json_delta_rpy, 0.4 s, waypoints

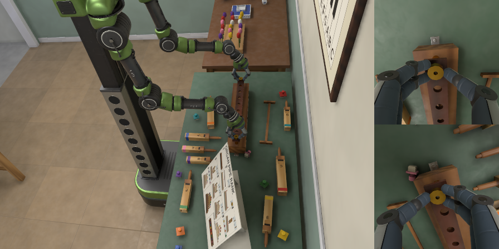R 533 -182 126, 0 -1 -100, -98 21 0, 17, tips 0 -18 144, 12 16 146, -12 16 146. L 532 274 125, 0 -1 -100, 99 -17 0, 19, tips 0 19 144, 12 -18 146, -12 -17 146. Base. Camera 634 -1222 1481, -21 62 -76, 98 16 -14

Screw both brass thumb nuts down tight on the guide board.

{"right": {"position": {"x": -0.1, "y": -0.4, "z": -0.2}, "rotation": {"roll": 0.1, "pitch": 0.1, "yaw": -33.8}, "grip": 0.00, "thumb": {"thumb_x": 0.0, "thumb_y": 26.1, "thumb_z": -12.7}, "index": {"index_x": 0.0, "index_y": -19.9, "index_z": -8.4}, "middle": {"middle_x": 0.0, "middle_y": -21.3, "middle_z": -9.2}}, "left": {"position": {"x": 0.1, "y": -0.8, "z": -0.6}, "rotation": {"roll": 0.2, "pitch": -0.1, "yaw": -33.8}, "grip": 0.00, "thumb": {"thumb_x": 0.0, "thumb_y": -22.4, "thumb_z": -10.0}, "index": {"index_x": 0.0, "index_y": 18.3, "index_z": -6.5}, "middle": {"middle_x": 0.0, "middle_y": 18.0, "middle_z": -6.7}}, "base": {"forward": 0.2, "left": 0.1, "turn_left": 0.0}}
